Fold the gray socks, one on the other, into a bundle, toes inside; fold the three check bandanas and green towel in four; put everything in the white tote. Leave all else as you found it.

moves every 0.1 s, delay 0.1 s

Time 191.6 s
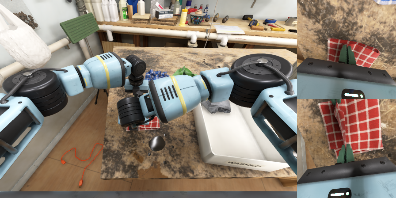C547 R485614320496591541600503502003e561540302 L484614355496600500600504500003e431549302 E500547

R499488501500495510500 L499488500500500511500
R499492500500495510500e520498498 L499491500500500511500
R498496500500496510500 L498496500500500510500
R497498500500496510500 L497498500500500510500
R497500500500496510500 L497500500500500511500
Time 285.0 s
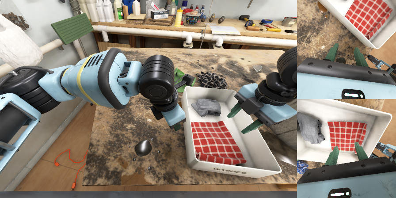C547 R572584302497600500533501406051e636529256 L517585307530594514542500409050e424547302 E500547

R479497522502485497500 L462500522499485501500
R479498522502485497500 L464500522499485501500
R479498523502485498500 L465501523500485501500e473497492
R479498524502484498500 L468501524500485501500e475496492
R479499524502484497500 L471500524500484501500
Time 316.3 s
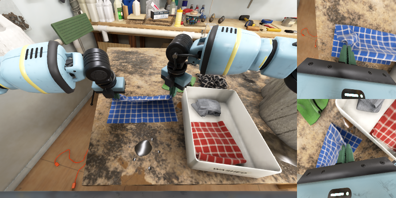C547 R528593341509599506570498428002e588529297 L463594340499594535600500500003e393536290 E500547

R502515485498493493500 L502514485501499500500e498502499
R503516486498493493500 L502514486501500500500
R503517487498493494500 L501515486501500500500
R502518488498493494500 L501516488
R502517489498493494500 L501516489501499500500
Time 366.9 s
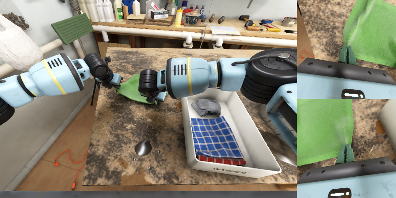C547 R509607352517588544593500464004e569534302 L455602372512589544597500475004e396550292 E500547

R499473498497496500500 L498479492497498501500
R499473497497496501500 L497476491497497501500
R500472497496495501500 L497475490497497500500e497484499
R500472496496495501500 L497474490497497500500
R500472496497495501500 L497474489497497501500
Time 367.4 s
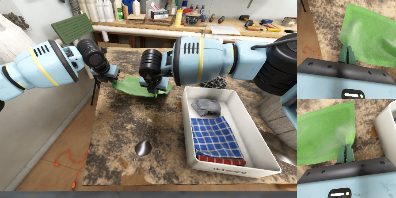C547 R509592351513591539596499472004e573527300 L454589367509591540598500479004e394543291 E500547

R500474495497495501500 L497475488497497501500
R500473494497495501500 L497474488497497501500
R500474493496495501500 L497474486497497501500
R500475494496495501500 L497475486497497501500
R500477494496496500500 L498477486496497500500
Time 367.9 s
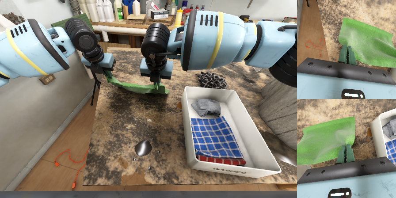C547 R509578348507594535598499480004e576521298 L452575360505593536599500484004e393537290 E500547

R499477493496496500500 L499477486496496500500
R499478492496495501500 L499478484496496501500e500485498
R500479492496495501500 L499479483495496501500e499485497
R501479491496495500500 L499480482495496500500e500487498
R500480490495495500500 L499481481495496500500
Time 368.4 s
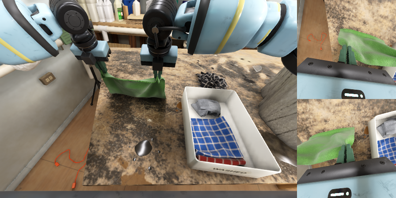C547 R509565344504596528599499489004e577516296 L452563351503596529600500491004e392529289 E500547

R500478490495495500500 L499479480495496500500
R500482489495496500500 L499481479495496501500
R500482488496496501500 L499481479495496501500
R500483488496495501500 L499482479495496500500
R500486490496496500500 L500486482496497500500
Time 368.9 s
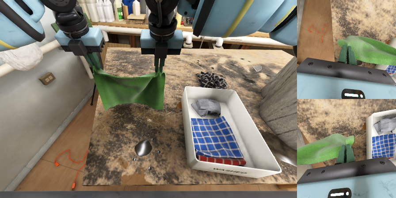C547 R509555338501598520600500497004e578512295 L451552340500598521600500498004e392524287 E500547

R500490493497497500500e500493497 L500490487497498500500
R499495496498498500500 L500495493
hold
R500501500
hold
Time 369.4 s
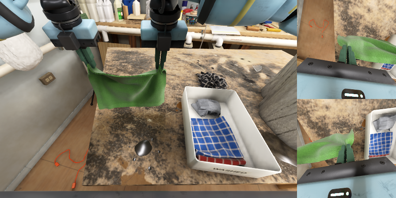C547 R509551335500599516600500500004e578510294 L451549335500599517600500500004e391523287 E500547

L500500500500499500500
hold
hold
hold
hold
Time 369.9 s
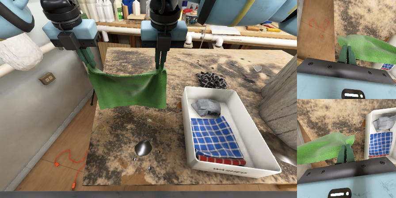C547 R509551335500599516600500500004e578510294 L451549335500599517600500501004e391523287 E500547

hold
hold
hold
hold
hold
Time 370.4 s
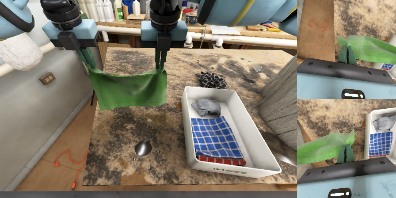C547 R509551335500599516600500500004e578510294 L451549335500599517600500501004e391523287 E500547

hold
hold
hold
hold
hold
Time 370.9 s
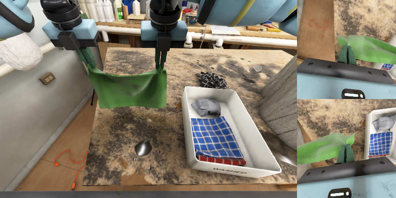C547 R509551335500599516600500500004e578510294 L451549335500599517600500501004e391523287 E500547

hold
hold
hold
hold
hold
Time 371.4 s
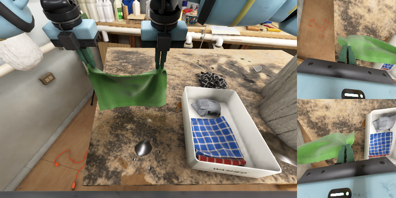C547 R509551335500599516600500500004e578510294 L451549335500599517600500501004e391523287 E500547

hold
hold
hold
hold
hold
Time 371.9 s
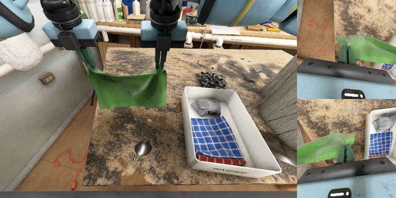C547 R509551335500599516600500500004e578510294 L451549335500599517600500501004e391523287 E500547

hold
hold
R501502496 L500502497
R501504493 L500505494
R501506490 L499507491499500500500
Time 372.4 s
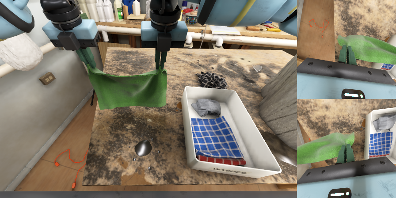C547 R509552334500599516600500500004e579510294 L451550334500599517600500501004e390523286 E500547

R501508489499500500500 L499508489
R501509488 L499509488498500500500
R501509487499499500500 L499509487
R501508487499499500500 L499509487e494500496
R501508488 L499509488499499501500
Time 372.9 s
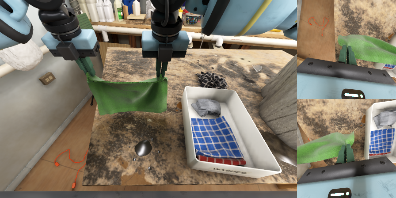C547 R510556328500599515600500501004e582512294 L451554328500599515600500500004e387525284 E500547

R501506490499500500500 L499507490
R501505493 L500506493499500500500
L500503497
R500501499
hold
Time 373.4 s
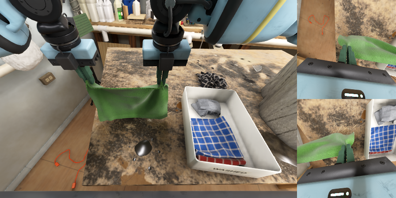C547 R510559324500599514600500500004e584513294 L451557325500599514600500500004e386526283 E500547

hold
R500505503 L500505502
R500510506 L500511505
R499515509 L499516509
R499517511500500501500 L499517511
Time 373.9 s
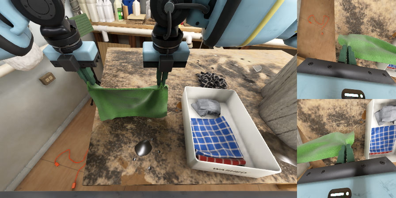C547 R510562325500599514600500501004e583515295 L451560326499599514600500500004e386528284 E500547

R500517513 L500517512
R500515514 L501516513
R500515514 L500515515
R500514516 L499514516
R500513517 L500513517
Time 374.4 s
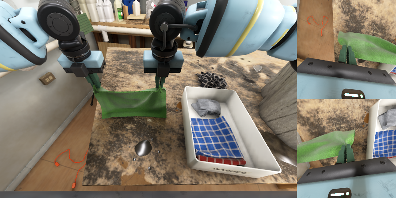C547 R510570333500599514600500500004e582520297 L450569333500599514600500500004e388533286 E500547

R500513518 L500513517
R500512519 L500512519
R500512519501500500500 L500512519501500500500
R500511519e492504502 L500512519e507502505
R500511519 L499511519
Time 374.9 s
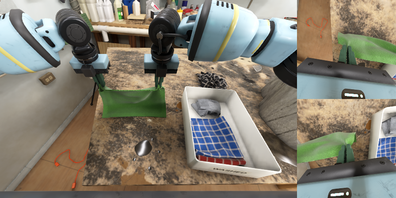C547 R510577343500599515600500500004e578524299 L450576343500599514600500500004e391536289 E500547

R500510519501499500500 L500510519
R500511519 L500511519501499500500
R499510520501500500500 L500510520
R500510519501500500500 L499510519501500500500
R500510519 L500510519502500500500
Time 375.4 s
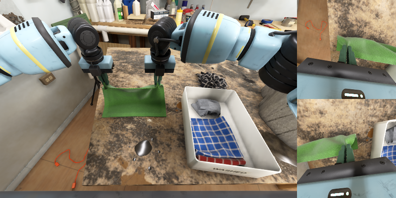C547 R510583353500599515600500500004e573529301 L450582354500599515600500501004e397538293 E500547

R500510519501500500500 L500510519
R500510520502500500500 L500510520
R500510520 L500510520501500500500
R500509520 L500509520
R500509520 L499509520501500500500
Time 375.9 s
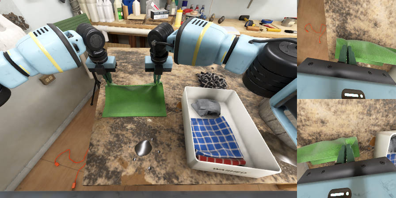C547 R510588364500599517600500500004e566533302 L450587364500599517600500500004e403541296 E500547

R500509520501500500500 L500509520502500500500
R500508519502500500500 L500508519
R499507516 L500506516
R500504512 L500504511e510498503
R500502506 L499503506
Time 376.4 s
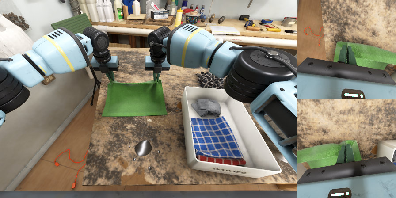C547 R509593373500598518600500500004e556537302 L450591374500598518600500500004e411543299 E500547

L500500502
hold
hold
hold
hold
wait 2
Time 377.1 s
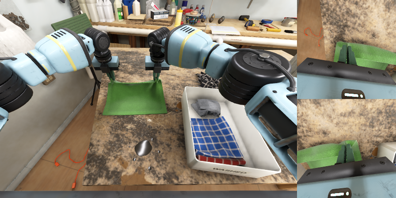C547 R509593374500598519600500500004e556537302 L450592375500598518600500500004e411542299 E500547

R500500497501499500500 L500500496501499500500
R501500492502499500500 L500500492503499500500
R501501488503499500500 L501501487504499500500
R501501486503499500500 L502502484504499500500
R501502484503498500500 L501502483504499500500
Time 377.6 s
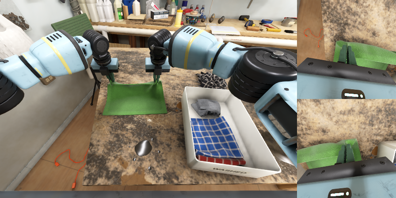C547 R510593370500597523600500501004e564536302 L451592370499597524600500502004e404543296 E500547

R501503485503498500500 L501503483504499500500
R501504485503499500500 L501504484504499500500
R501504485504500500500 L501505484505499500500
R501505485504500500500 L501505484505500500500
R501506486503500500500 L501506485504500500500
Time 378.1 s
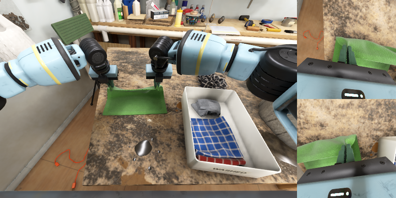C547 R510596362499596530600500502004e574534301 L451594361499595533600500503004e395545292 E500547

R500507486503499500500 L501507485504500500500e487501492
R501509486503499500500 L501508485505500500500e487501492
R501509487504500500500 L501508486505500500500
R501508487504500500500e508497498 L500509486504500500500
R500509488503500500500 L500509487504500500500
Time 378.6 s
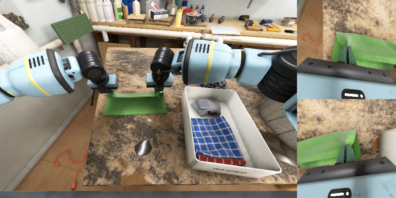C547 R511600354499593536600500503004e579534300 L451598354499591541600500502004e389546288 E500547

R500510488503500500500 L501510487505500500500
R501512488503500500500 L501511487505500500500
R502511489503499500500 L501511487505500500500
R501511489503499500500 L501512488504499500500
R500512489504500500500 L501512488505499500500
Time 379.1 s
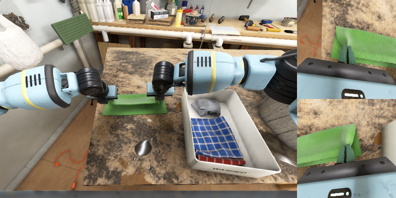C547 R511606348499591541600500503004e582536300 L452605347499587549600500503004e385550285 E500547

R500513490504500500500 L501512489505500500500
R501514491503500500500 L500513490505500500500
R501514491503500500500 L500514491505500500500
R500513491503500500500 L500514491505500500500
R500511493 L500511493504500500500
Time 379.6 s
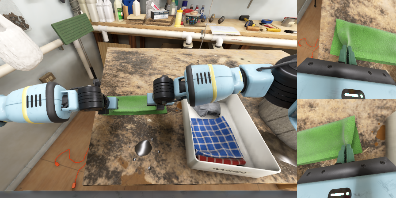C547 R511613343499588547600500502004e583539300 L452612342499582557600500503004e382555282 E500547

R500509496502500500500 L500508495503500500500
R500505498 L500505498
hold
hold
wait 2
R499502500 L501501500e501497502
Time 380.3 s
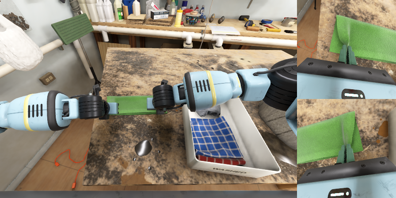C547 R511615342499587549600500502004e583541300 L452614340499581559600500502004e382557281 E500547

R498504500 L501503500
R497505500 L502504500
R497504500 L502505499
R497504499 L502505499
R497504499 L502504499499500500500
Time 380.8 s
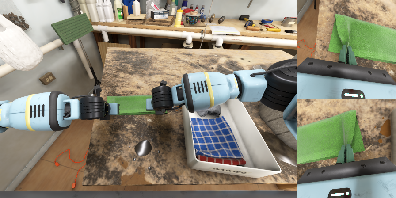C547 R510617342499587549600500502004e582542300 L453615340499581559600500503004e383557282 E500547

hold
L501501500
hold
hold
R505501500499500500540 L496501500500500500540
R509501500499500501540 L491501500500500500540
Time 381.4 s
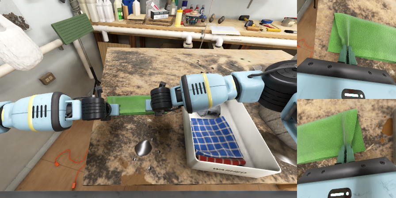C547 R510618341499588548600500502004e582542300 L453616340499581559600500502007e383557282 E500547

R512501500500500500540 L488501500500500500540
R512501500500500500532 L489501500500500500530
R511501501 L489501500
R511502501 L490501500
R507501500 L493501501
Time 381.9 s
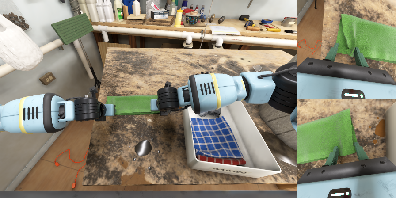C547 R516618341498588548600501502051e588542299 L447616340499581559600500502050e378557278 E500547

hold
hold
hold
R500492501499500499514 L498493500
R499484502497500499500 L498486500
R497480503496499499500 L497481501498500500500
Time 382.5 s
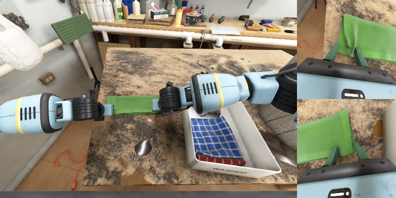C547 R517616341499588547600500502064e588540298 L446614340499581559600500502050e377556277 E500547

R493483504495499500500 L496480501497501500500e496485499
R486487505494500500500 L493481501496502501500
R478489506493500500500 L491485500496502501500
R471492507492500499500e468495507 L489486501496502500500
R467494508493500500500 L489488501496503500500
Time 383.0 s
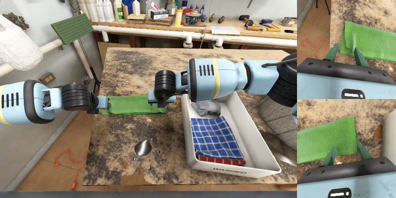C547 R510608344499593537600500503065e579536300 L442605340499584554600501500050e374549275 E500547

R465495507493500500500 L489488501496503500500
R467498507493500500500 L489489501495502500500
R470501508494500500500 L490489501495502500500
R473505507494500500500 L491489502496502500500
R476511506494500500500 L491490502496502500500
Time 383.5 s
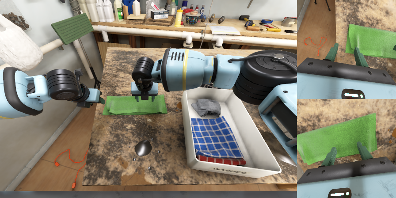C547 R492607348500597525600500503065e559540302 L437598340502589546600500495050e372545272 E500547

R478516506495500500500 L492490501496502500500
R482517505497500500500 L494492501497501500500
R487513504498500500500 L496495501498501500500
R494507502
hold
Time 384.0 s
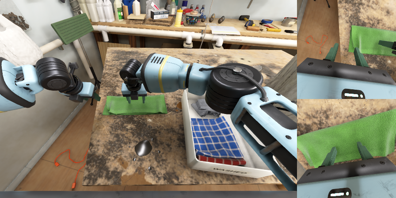C547 R483614351500599517600500503065e547546301 L434594341503591541600500492050e371543271 E500547

L500499500
hold
R500501500
R499504500
R499507499
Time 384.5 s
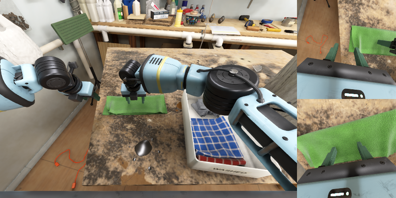C547 R483614351500599517600500503065e547546301 L434594341503591541600500492050e371543271 E500547

R498508499
R498508499
R499505499
hold
hold
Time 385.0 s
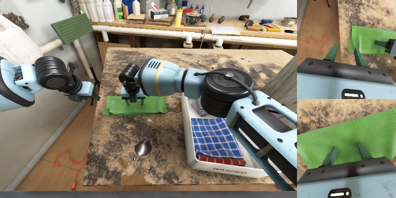C547 R482618350500599517600500503065e546548301 L434594341503591541600500492050e371543271 E500547

hold
R501503500500501500500
R501505500
R501506500
R500500500
hold
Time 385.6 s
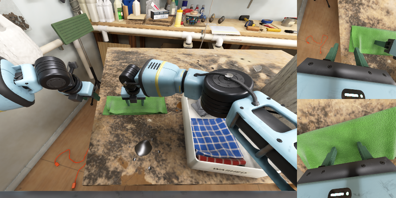C547 R482619350500598517600500502065e546548301 L434594341503591541600500492050e371543271 E500547

hold
hold
hold
hold
R500501500500500500492
R500502500
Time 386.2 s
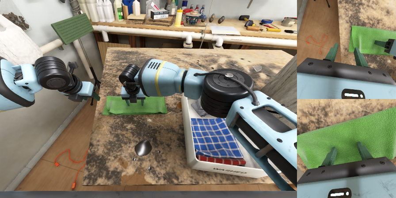C547 R482618350500599517600500502058e546548301 L434594341503591541600500492050e371543271 E500547

R500503500500500500492
R500503500
R500504500500500500492
hold
R501504500500500500492
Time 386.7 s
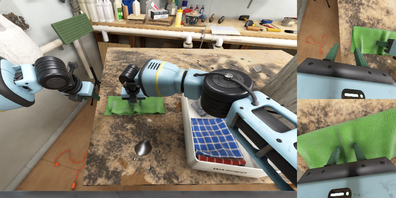C547 R482619350500598518600500502043e546548301 L434594341503591541600500492050e371543271 E500547

hold
R500504500500500500492
hold
R500504500500500500492
hold
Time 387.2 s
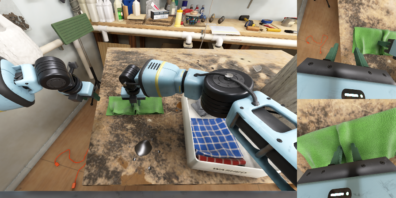C547 R482619350500598518600500502022e546548301 L434594341503591541600500492050e371543271 E500547

R500504500499500500492
hold
R500504500500500500493
hold
hold
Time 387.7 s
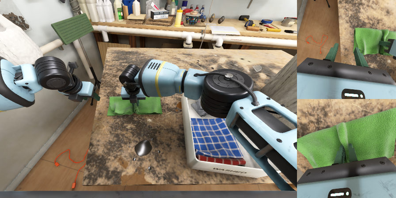C547 R482619350500598518600500501014e546548301 L434594341503591541600500492050e371543271 E500547

hold
R500505500500499500494
hold
R500504500
hold
R500504500499500500495
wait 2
